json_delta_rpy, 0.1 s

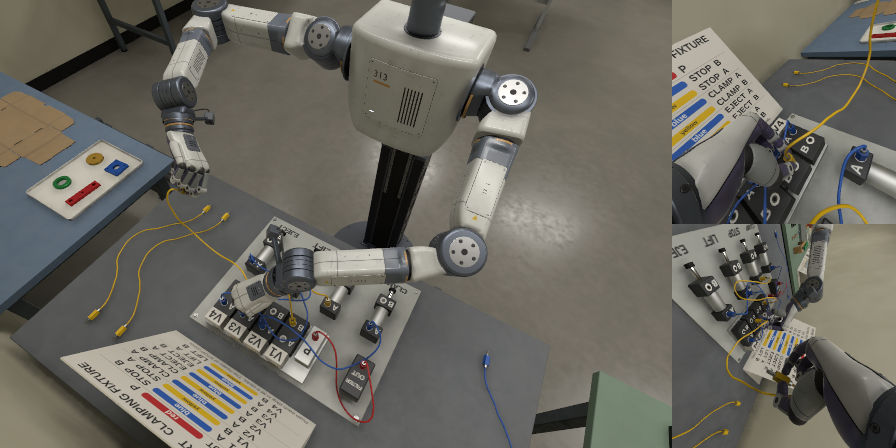R 531 -339 257, 69 -9 -72, 12 99 0, 3, tips 17 33 107, 19 57 107, 7 45 63, -10 43 56, -22 42 51. L 608 -120 89, -16 -27 -95, -82 57 -3, 3, tips 15 -31 124, 17 -53 125, 7 -45 63, -10 -43 56, -22 -42 51. Base. Camera 814 210 897, -51 -26 -82, -50 87 3

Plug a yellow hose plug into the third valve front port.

{"right": {"grip": 0.00}, "left": {"position": {"x": 0.2, "y": -0.4, "z": -2.3}, "grip": 0.00}}
